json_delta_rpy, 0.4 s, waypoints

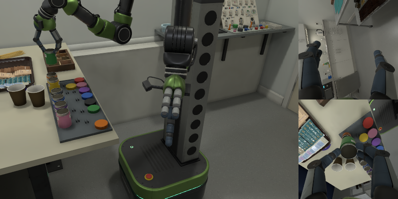R 532 -150 935, -1 0 -100, -88 47 1, 35, tips 0 -26 145, 12 25 146, -12 27 147. L 323 599 952, 48 75 -46, -25 -38 -89, 126, tips 0 75 145, 12 -74 147, -12 -74 147. Base. Camera 573 1020 1306, -36 -79 -50, -91 41 3

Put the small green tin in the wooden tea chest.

{"right": {"position": {"x": -8.5, "y": -112.9, "z": -1.8}, "rotation": {"roll": -0.5, "pitch": -0.1, "yaw": -0.5}, "grip": 0.16, "thumb": {"thumb_x": 0.0, "thumb_y": 11.7, "thumb_z": -3.3}, "index": {"index_x": 0.0, "index_y": -9.1, "index_z": -2.4}, "middle": {"middle_x": 0.0, "middle_y": -12.0, "middle_z": -3.5}}, "left": {"position": {"x": 0.1, "y": 0.1, "z": -0.1}}, "base": {"forward": 0.0, "left": -0.1, "turn_left": 0.0}}
